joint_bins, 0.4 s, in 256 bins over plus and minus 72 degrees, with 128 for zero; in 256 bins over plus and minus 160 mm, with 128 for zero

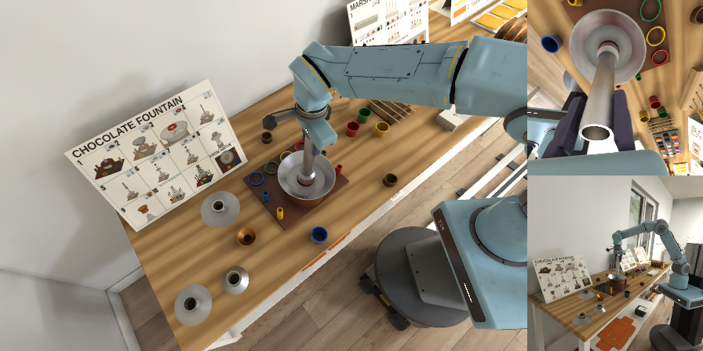R joints -1 35 -38 84 -1 81 95, 571 -206 1037, 0 0 -100, 38 -92 0, 37. Torso joints 489. Camera 659 190 1555, 4 -50 -87, -100 4 -7

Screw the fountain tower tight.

140 125 152 126 115 126 56 131 128
